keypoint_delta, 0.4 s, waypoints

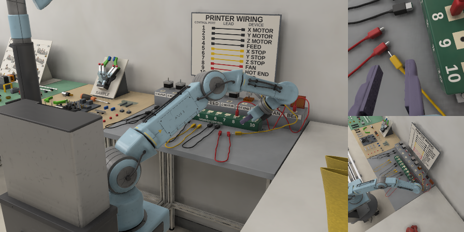R 290 502 1330, -63 67 39, 54 1 84, 32. Base. Camera 1419, 0 34 94, 100 1 0

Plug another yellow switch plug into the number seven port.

R480544502497501497502501505 B500500500
